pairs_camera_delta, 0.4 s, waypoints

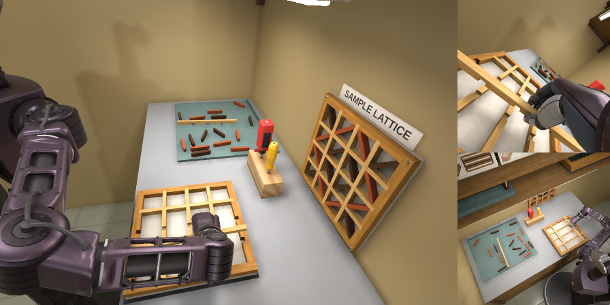R -75 213 592, -11 61 78, -19 -78 59, 7, tips 12 29 105, 20 49 106, 5 49 105, -9 35 47, -18 35 43. Base. Camera 614, 5 -79 -61

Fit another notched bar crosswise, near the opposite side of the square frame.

position x=-1 y=+8 z=+7 rotation rx=+0.6 ry=-0.3 rz=+1.3 grip=-7 thumb thumb_x=+2 thumb_y=+14 thumb_z=-5 index index_x=-2 index_y=-7 index_z=-2 middle middle_x=+0 middle_y=-5 middle_z=-2 ring ring_x=+0 ring_y=+0 ring_z=+0 little little_x=+0 little_y=+0 little_z=+0 | base forward=+0 left=+0 turn_left=+0.0
